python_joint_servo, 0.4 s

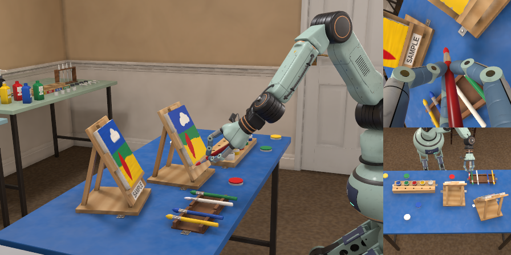R joints -36 21 107 -85 39 -66, 540 230 148, 72 -17 -68, -67 11 -74, 6, tips 0 -9 145, 10 7 145, -10 7 145. Torso joints 177. Base. Camera 427 1634 608, 12 -96 -25, -99 -12 -1
arm.servo_j([-0.625, 0.370, 1.876, -1.486, 0.675, -1.156])
arm.gripper.move(0.006)
arm.move_thumb(0.000, -0.009, 0.145)
arm.move_index(0.010, 0.007, 0.145)
arm.move_middle(-0.010, 0.007, 0.145)
torso.move(0.177)
base.move(0.000, 0.000, 0.000)

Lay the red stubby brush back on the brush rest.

arm.servo_j([-0.757, 0.609, 1.692, -1.592, 0.818, -0.983])
arm.gripper.move(0.012)
arm.move_thumb(-0.001, 0.001, 0.139)
arm.move_index(-0.018, -0.003, 0.126)
arm.move_middle(0.021, -0.005, 0.120)
